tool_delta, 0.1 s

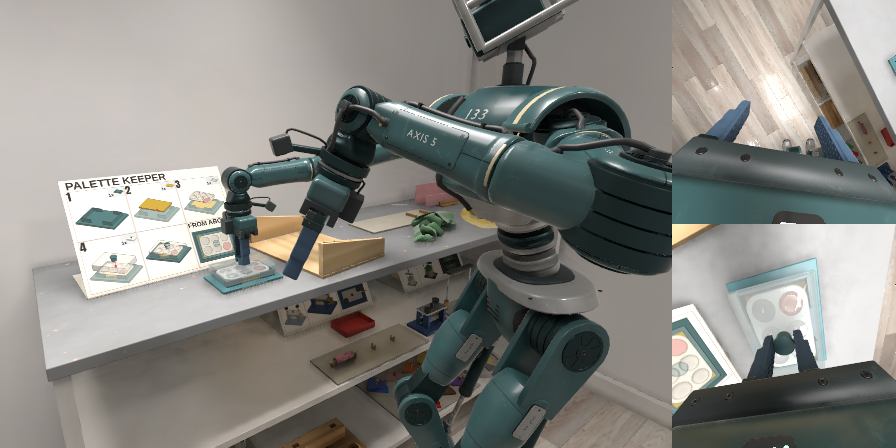R -246 388 1041, 1 100 1, 61 0 -80, 27. L -50 202 555, -42 91 4, 11 0 99, 90. Base. Camera 447, 0 27 96, 100 0 0

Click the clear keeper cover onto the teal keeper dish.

R500500500500500500473 L500500500 B500500500
